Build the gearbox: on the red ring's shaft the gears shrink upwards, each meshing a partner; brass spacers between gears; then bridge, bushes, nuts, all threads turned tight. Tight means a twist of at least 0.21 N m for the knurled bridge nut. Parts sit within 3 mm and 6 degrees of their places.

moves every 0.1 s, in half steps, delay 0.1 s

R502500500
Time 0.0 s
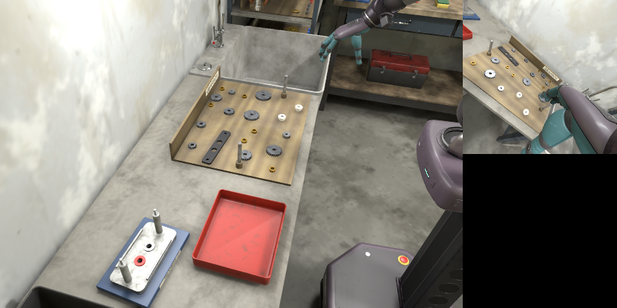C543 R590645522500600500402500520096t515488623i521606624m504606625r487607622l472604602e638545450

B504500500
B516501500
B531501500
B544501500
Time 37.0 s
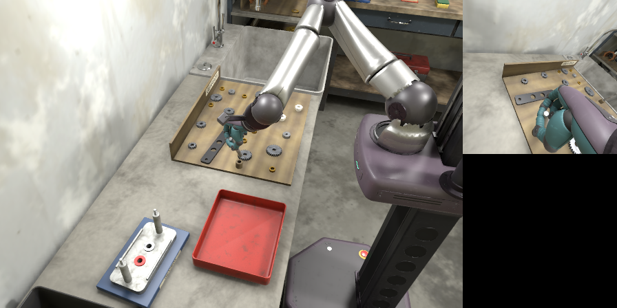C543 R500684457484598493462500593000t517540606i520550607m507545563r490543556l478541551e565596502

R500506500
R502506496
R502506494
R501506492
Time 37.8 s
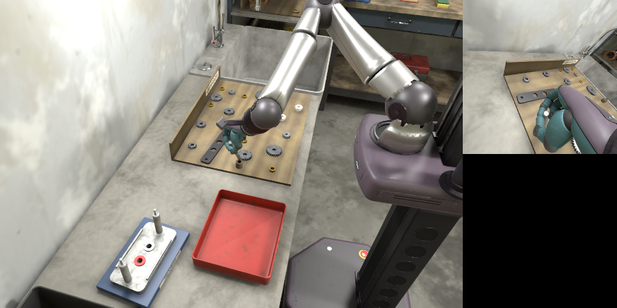C543 R499686455484598493462500593000t517540606i520550607m507545563r490543556l478541551e562597501

R502502494
R502502494
R502502496
R502502496
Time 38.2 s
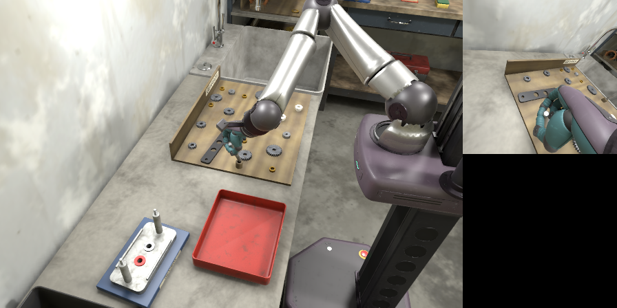C543 R499687454484598493462500593000t517540606i520550607m507545563r490543556l478541551e561598501

hold
hold
hold
R504498502498500502500
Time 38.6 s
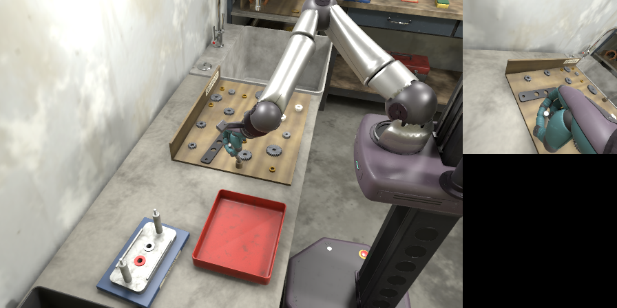C543 R499687454484598493462500593000t517540606i520550607m507545563r490543556l478541551e561598500

R504498504496500504500
R506496504495500508500
R508494505493500510500
R512494507491500513500
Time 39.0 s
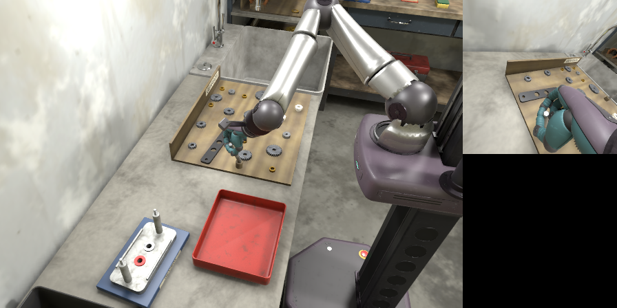C543 R500687455480597490462501593000t517540606i520550607m507545563r490543556l478541551e564598503

R513492509489500515500
R515494509487500517500e542512531
R515494509487500517500
R513496509487500517500
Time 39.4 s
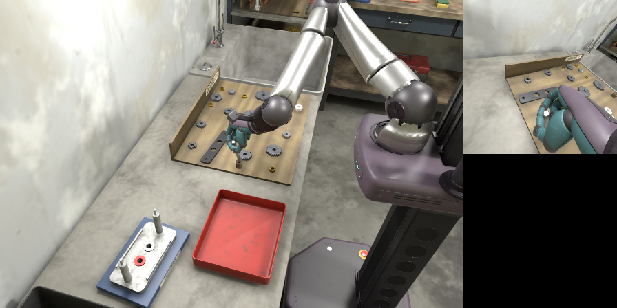C543 R502686456470594483462504592000t517540606i520550607m507545563r490543556l478541551e571599508

R513496509487500517500
R512496507487500517500
R514498507489500515500
R512498507489500513500
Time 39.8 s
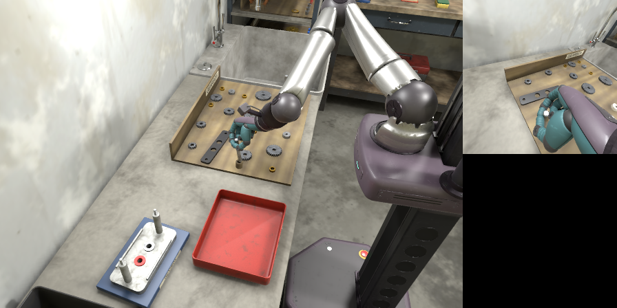C543 R503685457461589476461508592000t517540606i520550607m507545563r490543556l478541551e579601512

R510500507491500513500
R510500505493500510500
R508500503493500510500
R508500503495500508500
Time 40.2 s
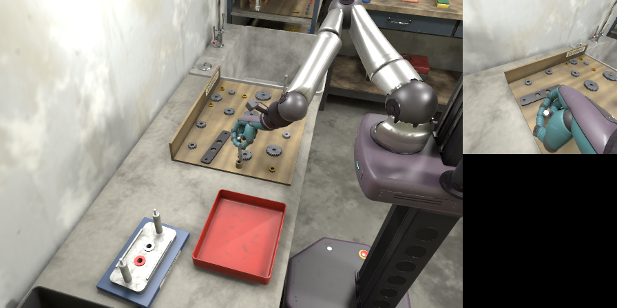C543 R504685458455585471461510591000t517540606i520550607m507545563r490543556l478541551e584604515

R506500504496500506500
R504500502
hold
hold
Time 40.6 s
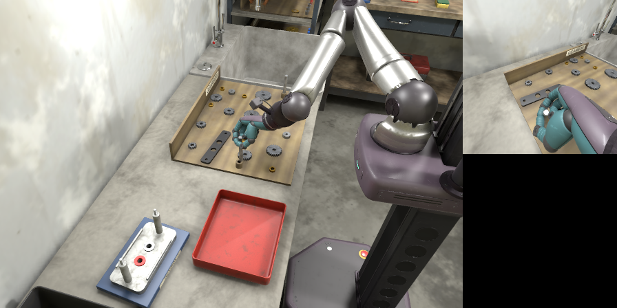C543 R505685459453583470460510591000t517540606i520550607m507545563r490543556l478541551e586605516

hold
hold
hold
hold
hold
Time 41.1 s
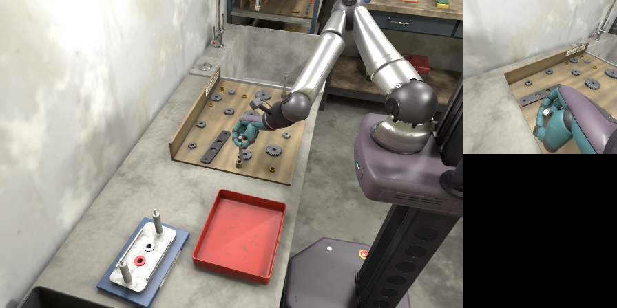C543 R505685459453583470460510591000t517540606i520550607m507545563r490543556l478541551e586605516

R502496498
R502494498
R502494498
R500494498
R500494496
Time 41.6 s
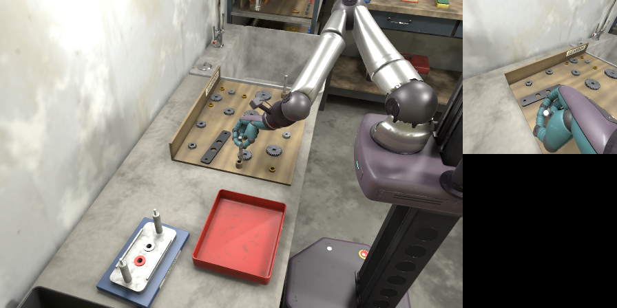C543 R505684458453583470460511591000t517540606i520550607m507545563r490543556l478541551e586604516

R498496496
hold
hold
hold
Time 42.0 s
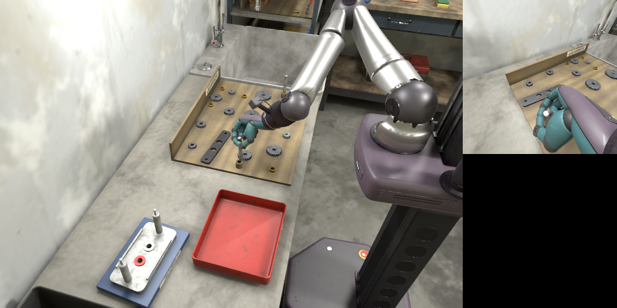C543 R504684458453583470460510591000t517540606i520550607m507545563r490543556l478541551e586604516

hold
R504498500
R504498502
R506498504
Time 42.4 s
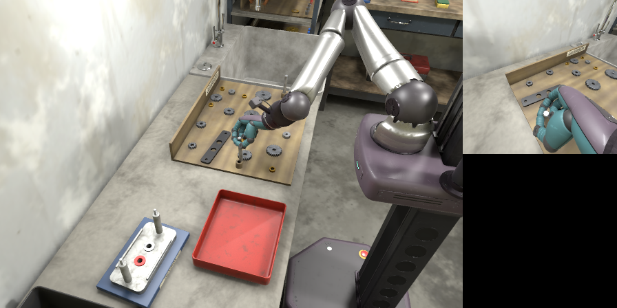C543 R504684458453583470460510591000t517540606i520550607m507545563r490543556l478541551e586604516

R506500504
R506500504
R506500502t501504498i501496498e508506505
R506498502t500502499i500498499m500500501r500500501l500500501
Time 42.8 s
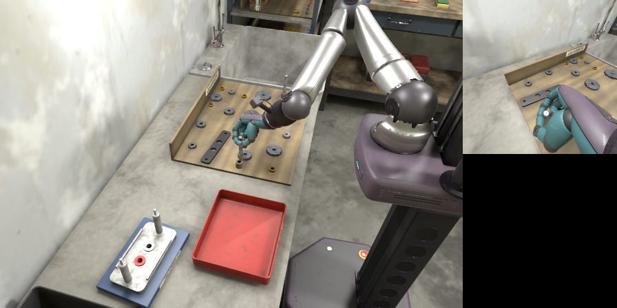C543 R505684459453583470460510591000t517540606i520550607m507545563r490543556l478541551e587604516

R506498502m500499503r500500502l501499502
R504498504m500499504r500499503l501499503
R504500502i500498499
R504500502
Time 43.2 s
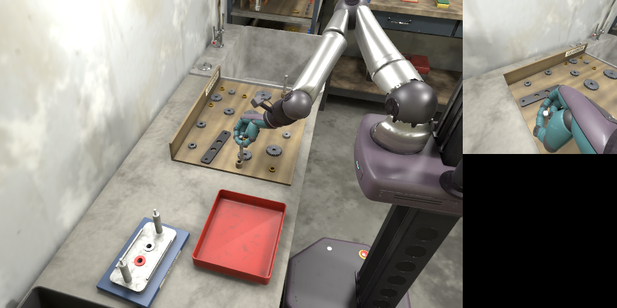C543 R506684460453583470460510591000t517539606i519551607m507544566r490542559l479540554e588604517

Rt501503499i501497499
Ri501497498
Rm500501500r500500499l500500499
Rm500500499
R502498500i500497498
